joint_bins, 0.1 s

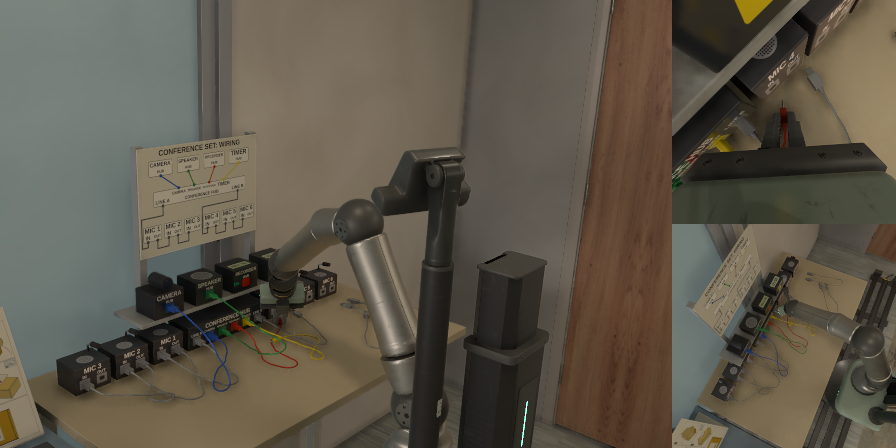R joints -6 21 -20 107 -15 28 42, 593 -160 20, 37 -33 -87, -66 -75 0, 10. Torso joints 213. Base. Camera -650 1101 806, 62 -73 -28, -76 -65 4

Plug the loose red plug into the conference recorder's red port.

131 122 132 128 130 131 118 0 128 128 128 128
